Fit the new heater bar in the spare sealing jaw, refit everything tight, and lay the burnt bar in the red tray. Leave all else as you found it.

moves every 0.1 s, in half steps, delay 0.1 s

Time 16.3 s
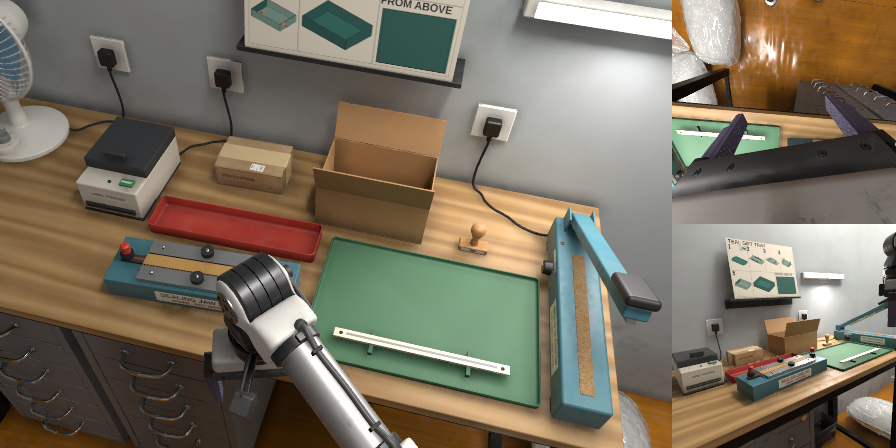C548 R482685341501600501401501490110e533652270

hold
B504501496
B514505485
B528510469
B542514454
B553517444
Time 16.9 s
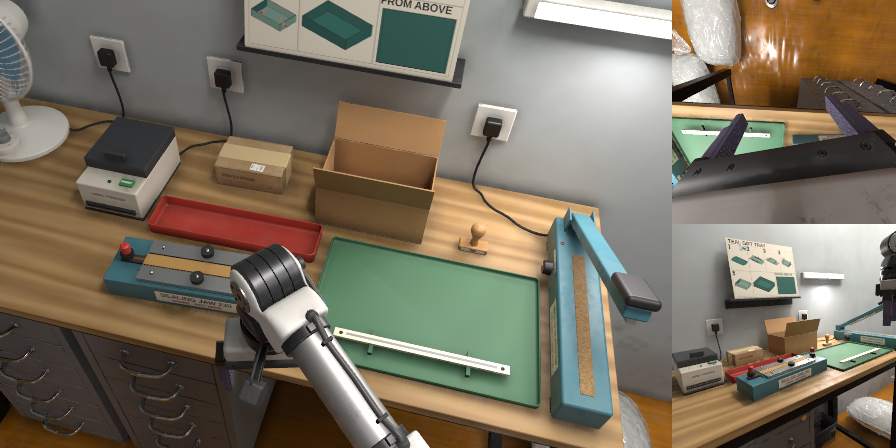C548 R487685346501600501400501495110e533652271

B560519437
B562519434
B560518435
B554516442
B544514452
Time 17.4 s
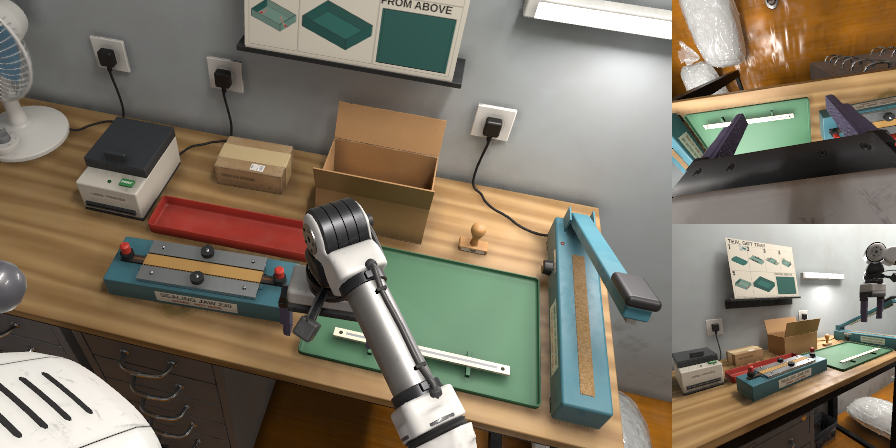C548 R506685365501600500401501517110e535653282

B531511466
B516506481
hold
hold
hold
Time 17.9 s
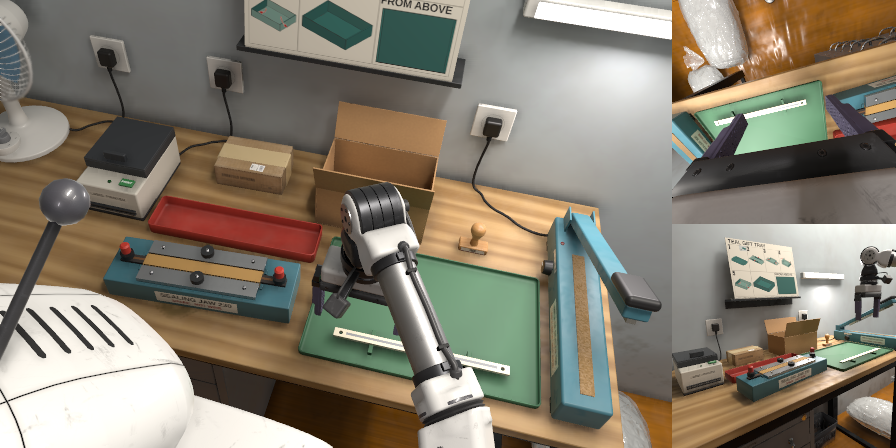C548 R515685371501600500403501526110e537653286

hold
hold
hold
R492500511500500500460
R482502522500500500460
R469504540500500500460
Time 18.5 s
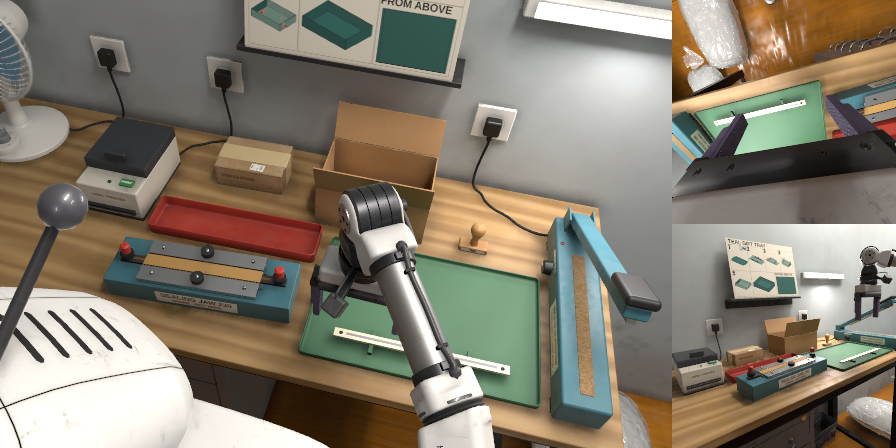C548 R514685372501600500403501525110e537652287

R457508557e514494572
R444514575500500500460e518504598
R436522586500500500460
R435530589500500500460
R434534587500500500466
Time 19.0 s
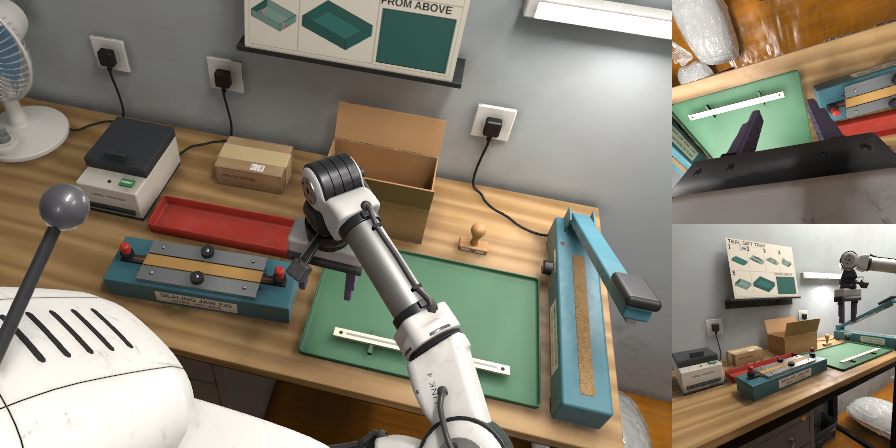C548 R501688388501600500403501526055e540651306

R437544583
R439550580e497526605
R449558568e499540592
R459562556e497536573
R474560538e496524545
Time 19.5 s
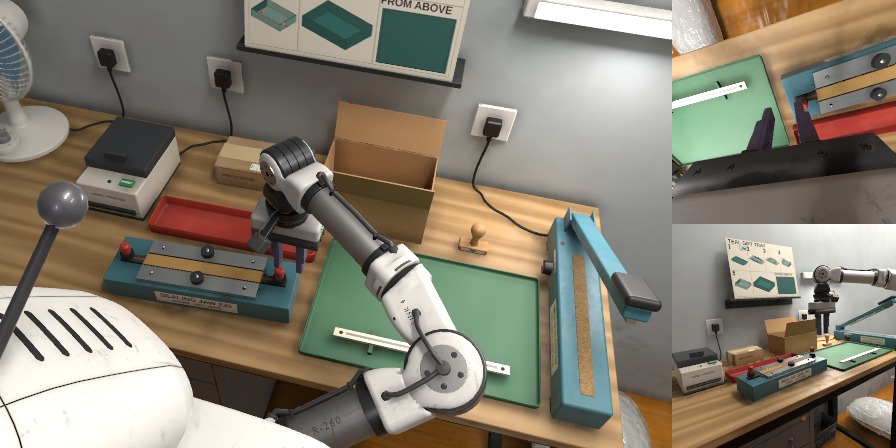C548 R486700407501600499403501526028e538654332

R482552522
R493538508
R497524504
R500512500
hold
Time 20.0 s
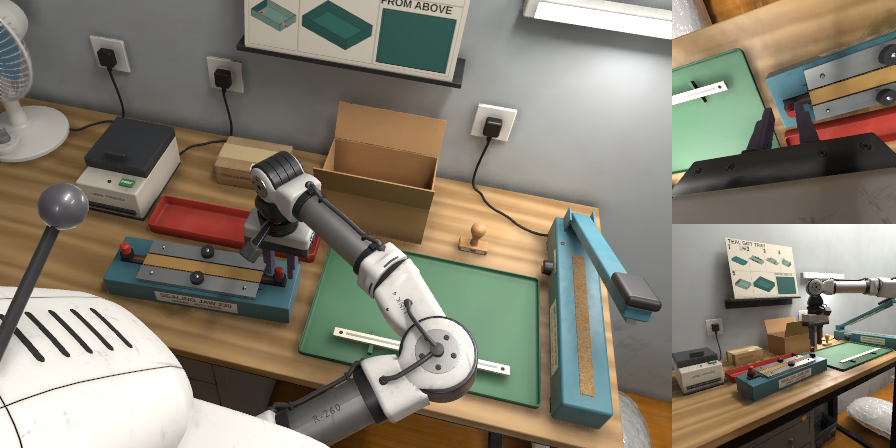C548 R483711412501600500403501526028e538658339

hold
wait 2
R498502510
R495508521
R494520523500498500500
R496530518
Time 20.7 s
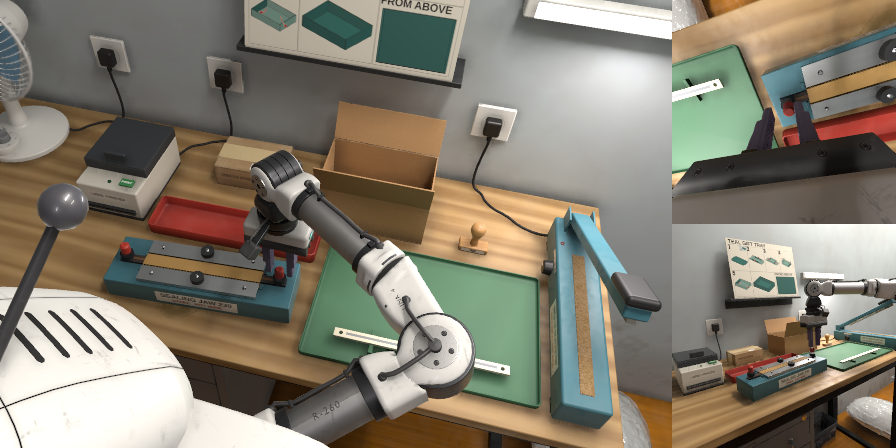C548 R482712414500600500403500525028e537659341

R498530510
R499522503500500500481
R500512500
R500504500e499494498
R500500500500502500500
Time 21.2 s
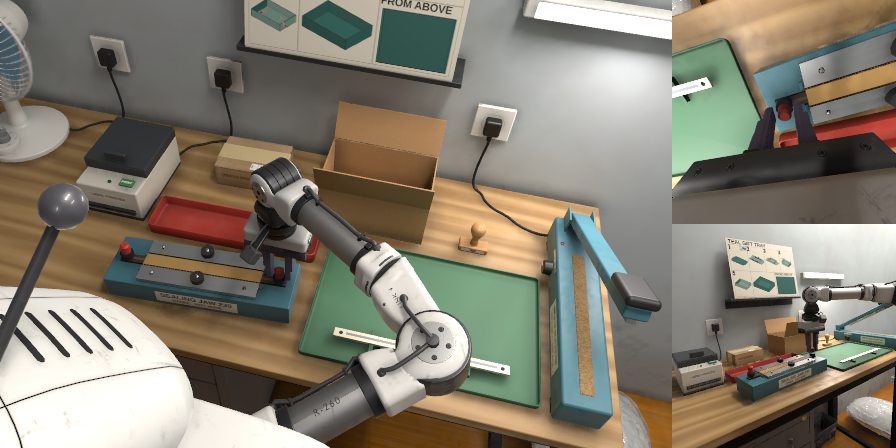C548 R482717416500600500403500525019e537662344

hold
hold
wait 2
R502466499
R502440499
R500444500
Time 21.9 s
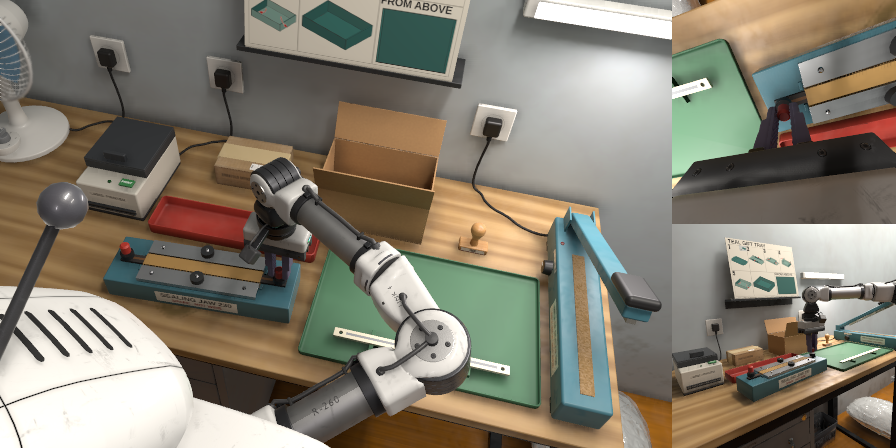C548 R482716416500600500403500525017e537661344

hold
hold
R500500500
hold
hold
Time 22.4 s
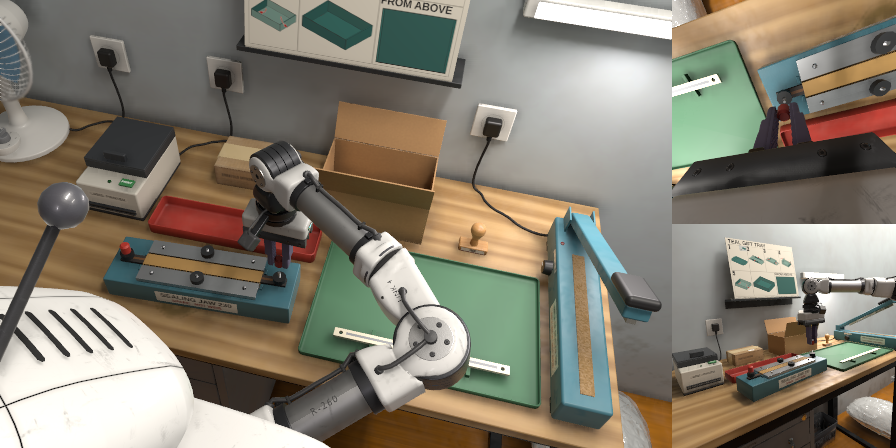C548 R482709416500600500403500526017e536658343

R510500502
R523500502
R546502506e510504479
R564504508e513508473
R586510511e516514470
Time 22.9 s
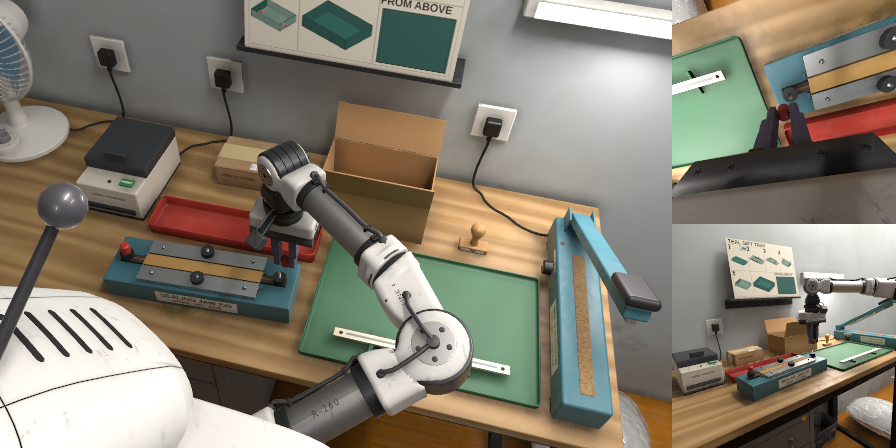C548 R486709416500600500403500525017e537659342

R598516513e517522471
R606526514500500500500e517526471
R603534513e515528477
R596550512e513532482
R584562512e512534487
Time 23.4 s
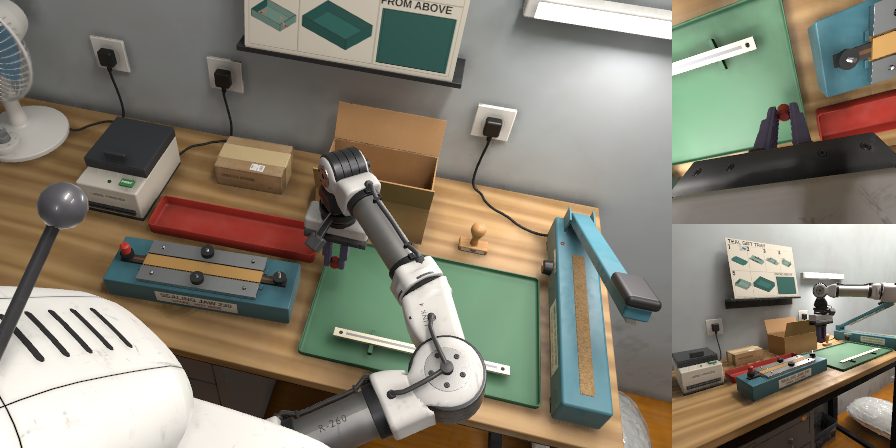C548 R510714420500600500403500525017e541664335

R562572507
R538574505
R517568503
R505558502
R500540500
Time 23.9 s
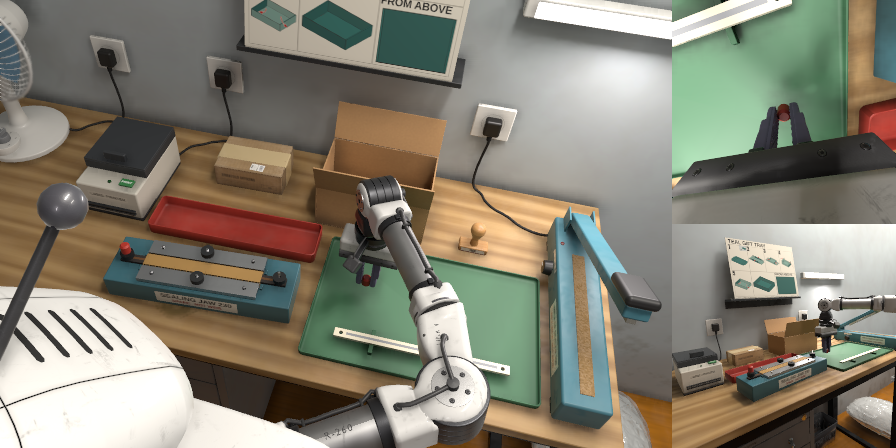C548 R524731422500600500403500525017e544674333

R500526500e502510499
R499512498e501500497
Re500498500
hold
hold
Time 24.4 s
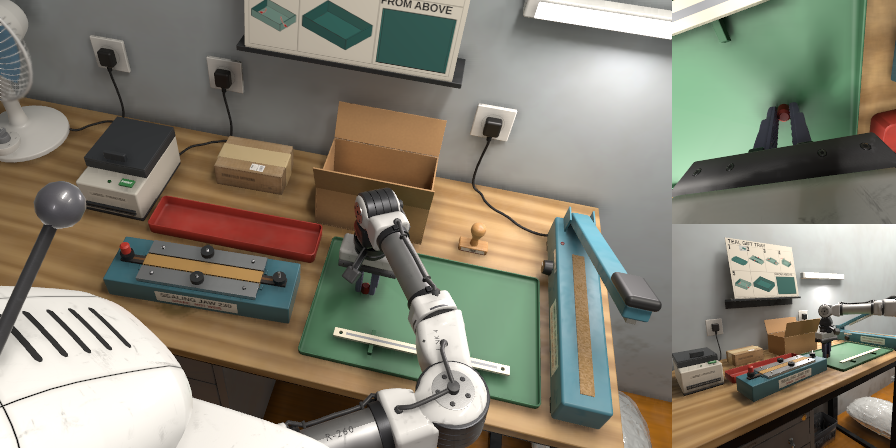C548 R524736422500600500403500525017e544676333

R499504498501500502510
hold
hold
hold
R500498500
hold
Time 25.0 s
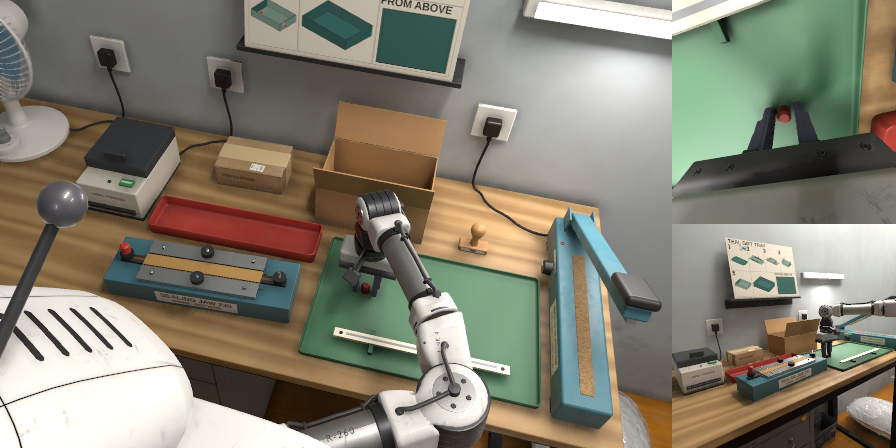C548 R524737422500600501403500525027e544677333

hold
hold
hold
R500488500
R500472500
R494448501500502500500
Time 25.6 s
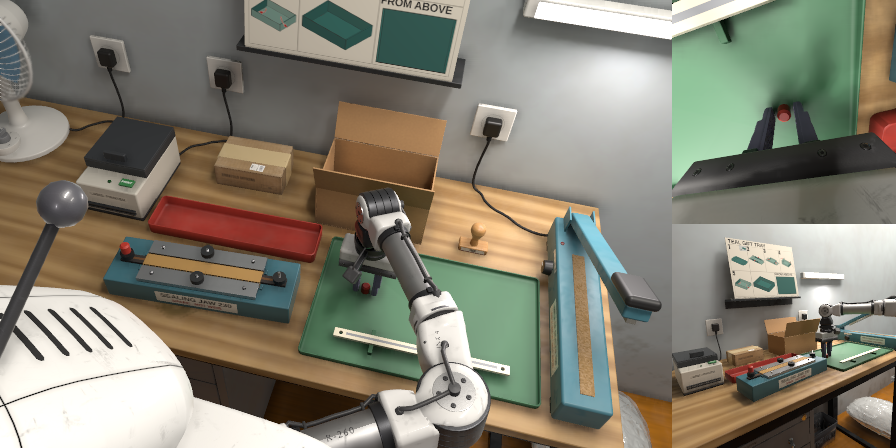C548 R524735422500600501403500525027e544676333

R483430502498504501503e492462506
R457418504500508500500e487450513
R433418505499514498500e483448520
R411430506499516498500e481456530
R399444508498518501500e478458536
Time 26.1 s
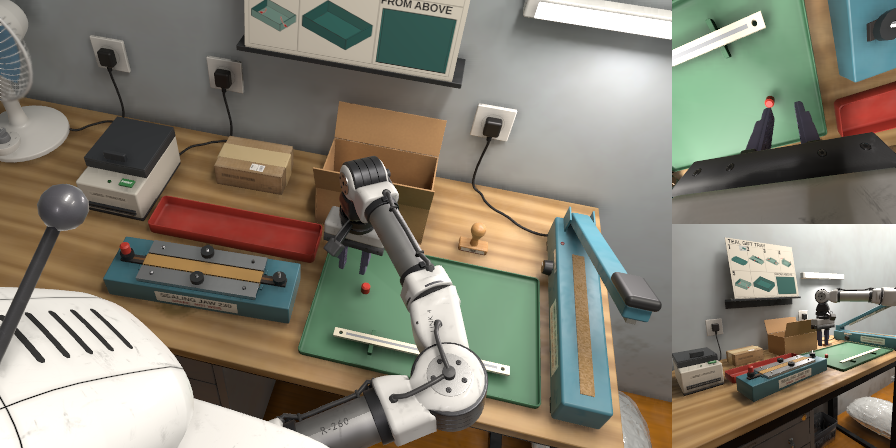C548 R514717422500600500405500532030e542667335

R392458507498520501500
R389466506500520500500
R387470507500520500500e470470547
R386474508501520502500e466468548
R383480507500522500500e463474555
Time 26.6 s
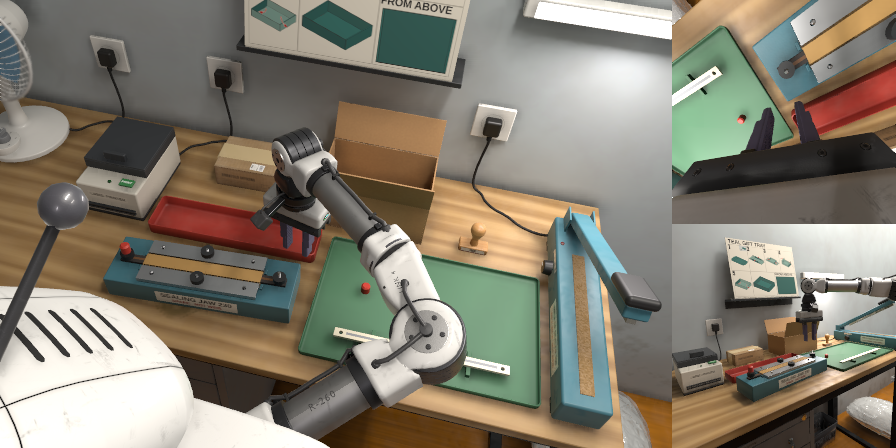C548 R487707424500600500412500548030e535658345

R385484506500522500500e463500565
R386488508500522500500e459506570
R384492509501522502500e451494567
R383494507500522500500e444486566
R383496507500520500500e442506572
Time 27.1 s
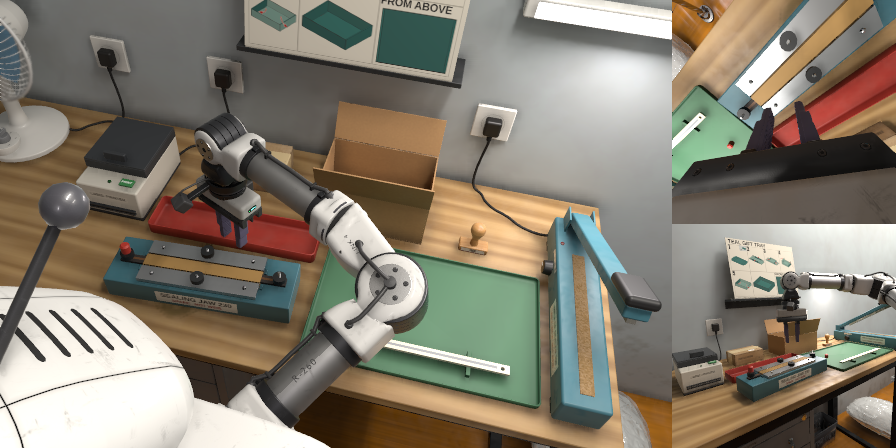C548 R457704425500600500423500564030e524655361

R384500509500520500500e437512572
R384504509501520502500e430504566
R385506506500518500500e424492558
R386510506500516500500e420494556
R394516506500514500500e423494548
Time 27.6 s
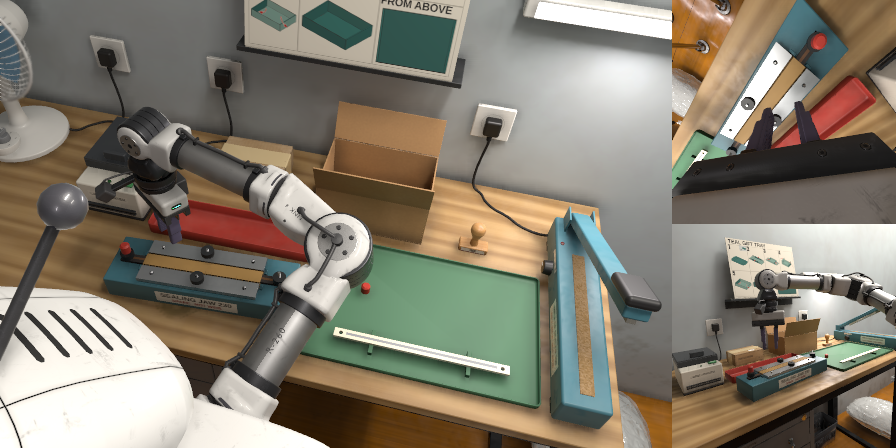C548 R428704427501600500435500576030e507655378

R405520507501512502500
R427524505
R446528505
R470524502
R487520500
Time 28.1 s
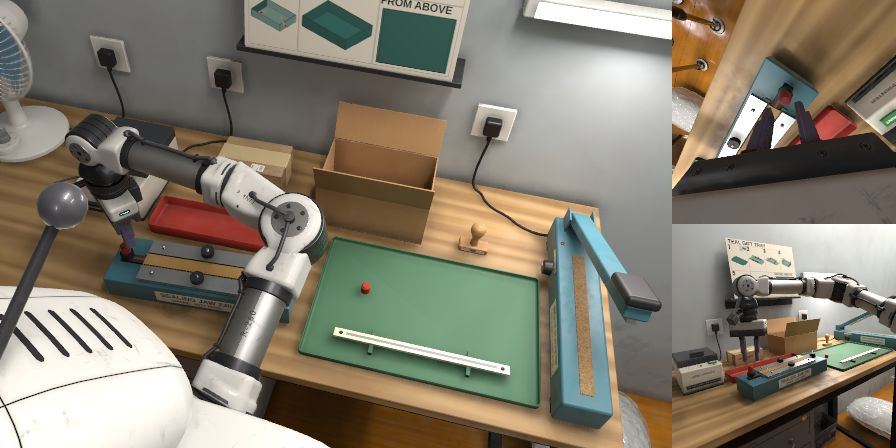C548 R408710428500600500440500580030e491656388

hold
R500506500
hold
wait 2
R499506498
R499512498
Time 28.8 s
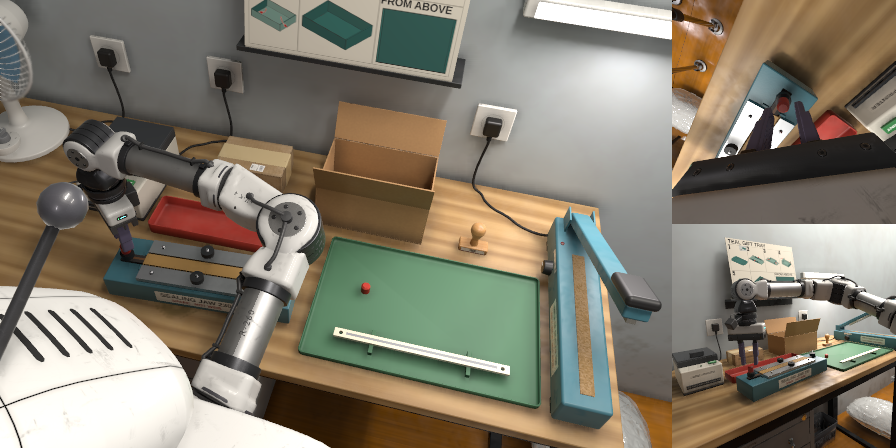C548 R408712428500600500440500580030e490657389

R499520498
R500524500e501504502
R500522500
R500514500500500500480
hold
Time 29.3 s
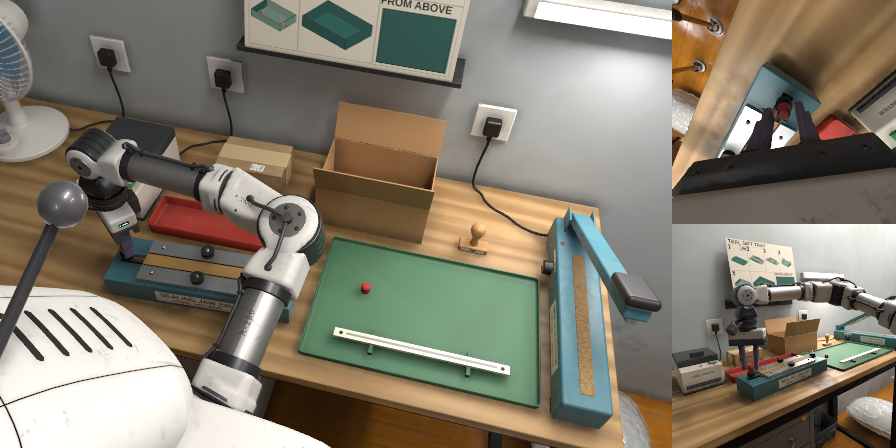C548 R407716427500600500440500580030e490658389

R500502500
hold
hold
hold
hold
R500468500
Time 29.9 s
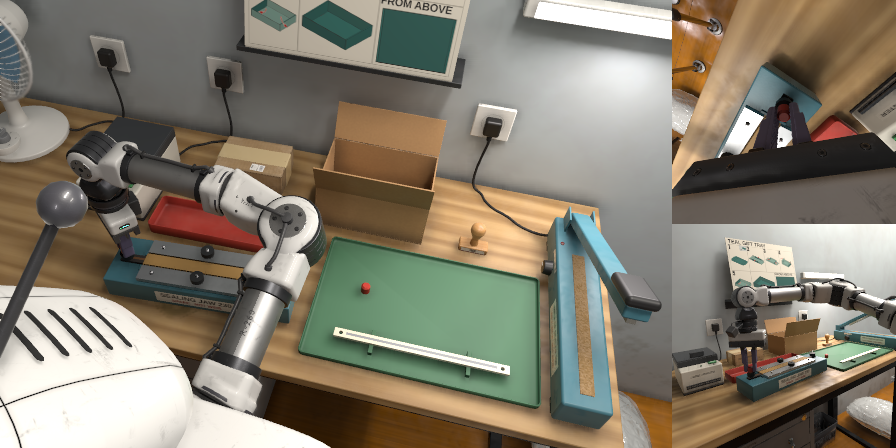C548 R407717427500600500440500580017e490659389

R500440500
R500444500
R500478500
hold
hold
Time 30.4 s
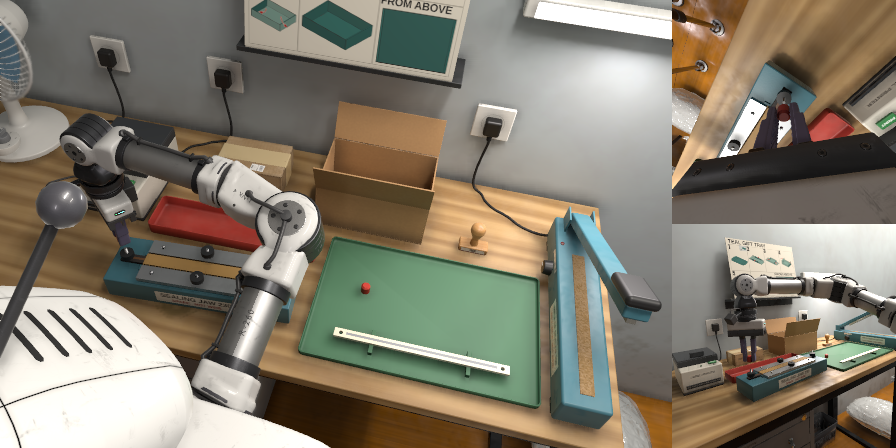C548 R407709427500600500440500580017e490656388

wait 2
R511496499500502500500
R527492495e523508493
R554488491500504500500e546520486
R578492486500506500500
R601494483500510500500
